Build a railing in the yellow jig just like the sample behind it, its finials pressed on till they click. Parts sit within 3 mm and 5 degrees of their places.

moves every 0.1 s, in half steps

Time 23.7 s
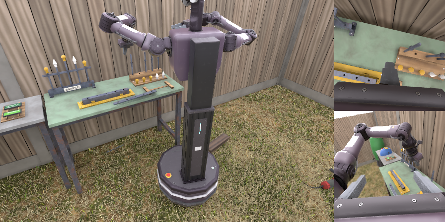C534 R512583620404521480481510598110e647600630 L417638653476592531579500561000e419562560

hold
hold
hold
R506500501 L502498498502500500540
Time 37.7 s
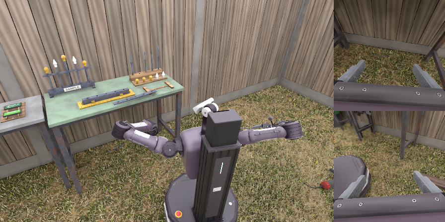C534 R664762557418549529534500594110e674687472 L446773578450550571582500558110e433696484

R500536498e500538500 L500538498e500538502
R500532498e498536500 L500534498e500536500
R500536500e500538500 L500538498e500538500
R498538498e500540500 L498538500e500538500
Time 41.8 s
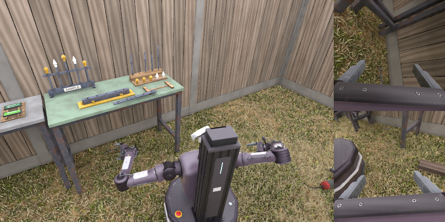C534 R664808557418549529534500594110e674735471 L387823567418541539482416552110e429784459

L433600427539438468500e527594484
L453616426538438467500e534594491
L471626429539434468500
L482624432549424471500
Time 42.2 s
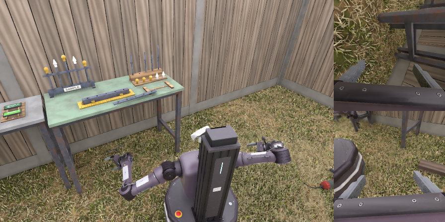C534 R664808557418550529534500594110e674735471 L376849551417555512445417506110e437805457

L487610441564406478500
L491582456573394487500
L499558469572394495500
L507542479567398500500
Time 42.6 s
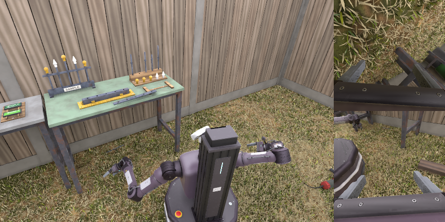C534 R664808557418550529534500594110e674735471 L374869541427566483464442427110e446821466

L518538487558404505500
L529536496550412506500
L534532501543420507500
L538528506538428506500
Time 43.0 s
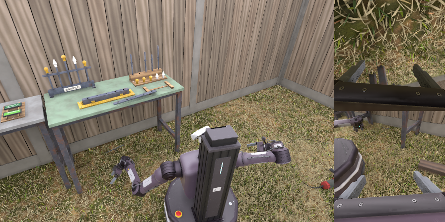C534 R664808557418550529534500594110e674735471 L380877539443575466526477406110e451826479

L539524508530438505500
L537518510524446504500
L533514511520456503500
L527510510514468504500
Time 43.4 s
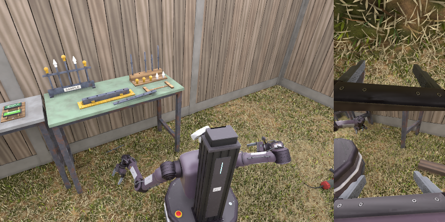C534 R664808557418550529534500594110e674735471 L388882541457581459564496423110e454827487

L517506507510478504500
L510504504506488501500
L504500503
hold
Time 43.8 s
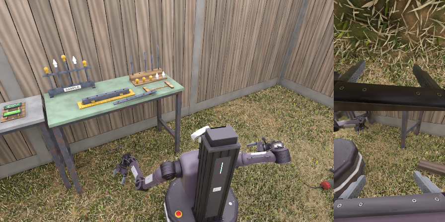C534 R664808557418550529534500594110e674735471 L391883543460582459572500431110e455827489

L500498500500500500500
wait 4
L500500502
hold
hold
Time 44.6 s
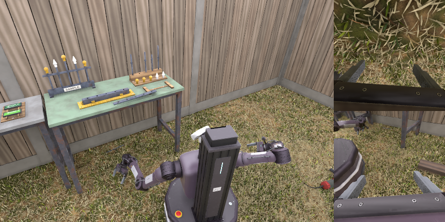C534 R664808557418550529534500594110e674735471 L391883543460582459572500431110e455827490

hold
B502501499
B509503497
B519506494
B529508491
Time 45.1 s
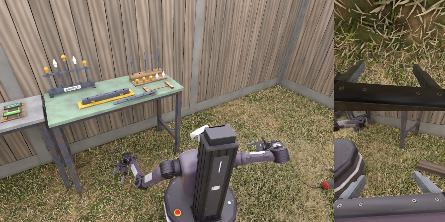C534 R663808559419549530535500594110e672735474 L389882548460582459572500430110e453827494

B537511488
B545513485
B551515483
B557517482
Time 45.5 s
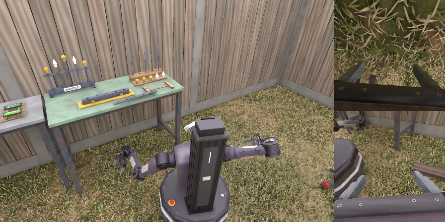C534 R659808571420549533538500592110e663735487 L385883570458582461569500428110e445827517

B560518481
B562518479
B563518479
B563518479
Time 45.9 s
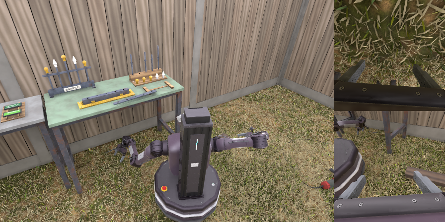C534 R651808592422550539545500589110e651735506 L378883610456582463564500423110e436827550

B560517480
B556516481
B551515484
B545513486
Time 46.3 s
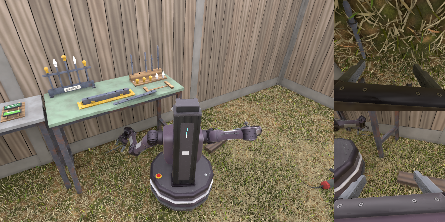C534 R646808610425550543550500587110e641735524 L375883644454582466559500419110e429827581

B538511487
B529509490
B520506493
B510503497
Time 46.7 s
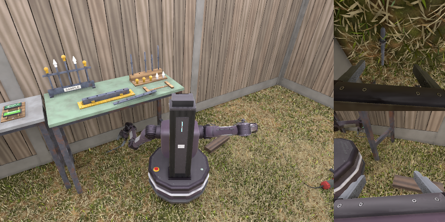C534 R644808620426550546553500585110e636735535 L374883663453582467557500418110e426827598

hold
hold
hold
hold
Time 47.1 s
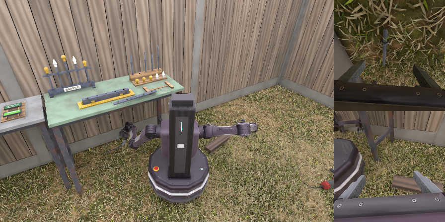C534 R644808620426549546553500585110e636735535 L374882663453582468557500418110e426827598

hold
hold
L492514501500500500460
L483530503500502500460
L477542504500502500460
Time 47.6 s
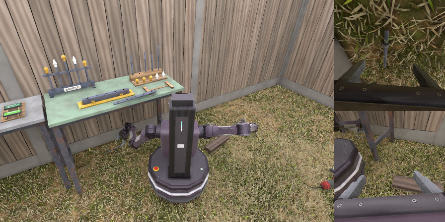C534 R644808621426550546553500585110e636735535 L372886664452582468556500417103e427827600

L477544504500502500460
L480540501500500500460
L484536498502500500466
L486532496
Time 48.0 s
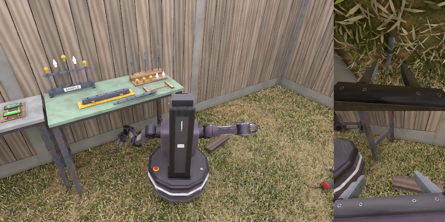C534 R644808621426550546553500585110e636735535 L367895664452582468556500417045e430827605

L490528496
L492522497
L493518495
L495510495
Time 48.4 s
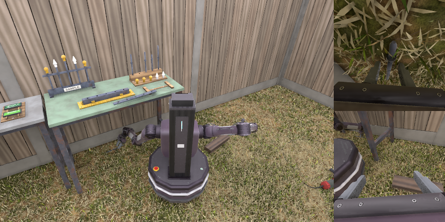C534 R644808621426550546553500585110e636735535 L365901663452582468556500417040e432826608

hold
hold
L500500500500500500460
hold
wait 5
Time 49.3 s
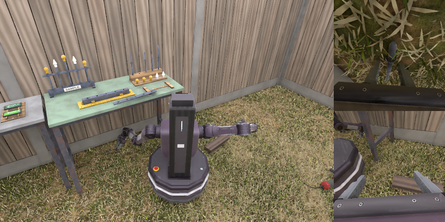C534 R644808621426550546553500585110e636735535 L365901663452582468556500417040e432826608

hold
hold
hold
hold
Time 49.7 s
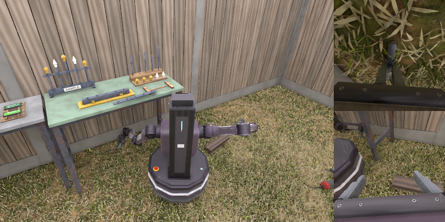C534 R644808621426550546553500585110e636735535 L365901663452582468556500417011e432826608

hold
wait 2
L500480500
L500460500
L494440497
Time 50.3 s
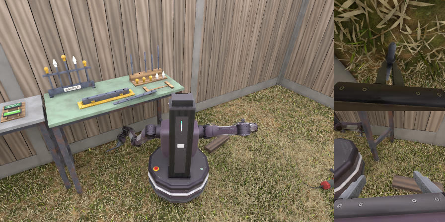C534 R644808621426550546553500585110e636735535 L365897663452582468556500417011e430827605

L491430493
L487422490
L484420487
L482418485
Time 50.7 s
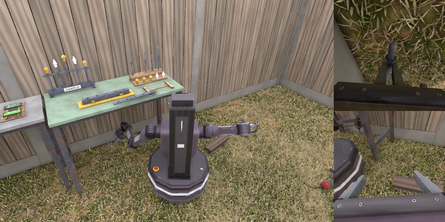C534 R644808621426550546553500585110e636735535 L362879660452582468556501417011e424826599

L484422485
L486436488
L489454490
L495476495
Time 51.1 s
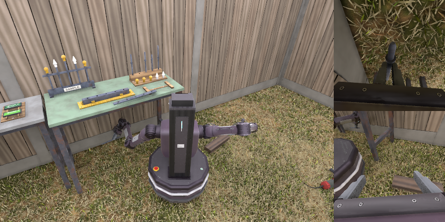C534 R644808621426550546553500585110e636735535 L359867658452582468556500417011e418823594

hold
hold
hold
B499499500
B495496500
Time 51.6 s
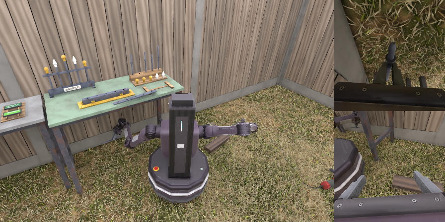C534 R644808621426550546553500585110e636735535 L359866658452582468556500417011e418822594

B487490500
B478483500
B470477500
B463472499
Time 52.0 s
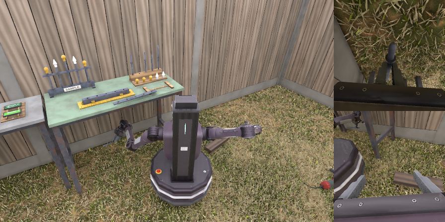C534 R651808612426550546553500585110e643735526 L366867649452582468556500417011e425822585

L500496500 B457467499
B453463499
B450461500
B449461500
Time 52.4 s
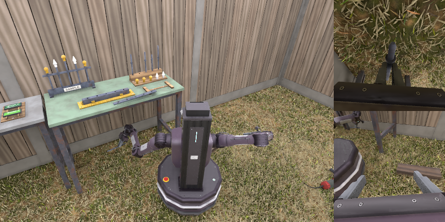C534 R667808591426550546553500585110e658735505 L382866629452582468556500417011e441822565

B450462500
B452463499
B455466499
B460469499
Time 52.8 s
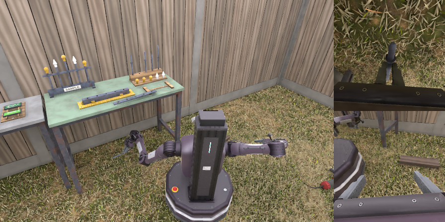C534 R681808571426550546553500585110e675735483 L397866610452582468555500417011e457822543

B467474500
B474480500
B482487500
B492494500
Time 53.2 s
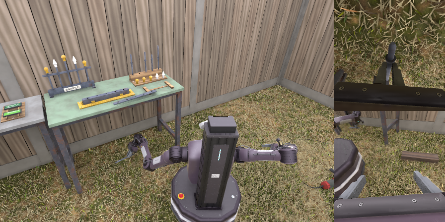C534 R692808557426549546553500585110e684735471 L407866596452582468555500417011e466822531

hold
hold
hold
hold
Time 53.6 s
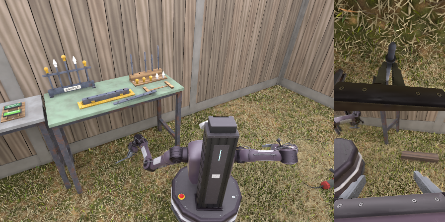C534 R692808556426550546553500585110e684735470 L408867595452582468555500417011e467822531

hold
hold
L487482494497508504500
L474464488494516509500
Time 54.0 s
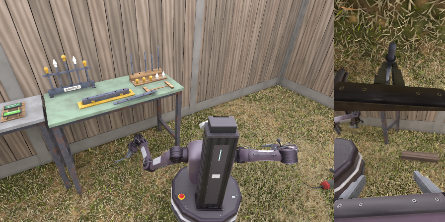C534 R692808556426550546553500585110e684735470 L406864594449580469552500414011e466822530

L464454482490520513500
L460454482484524514500
L462456486477526515500
L469464489475526514500
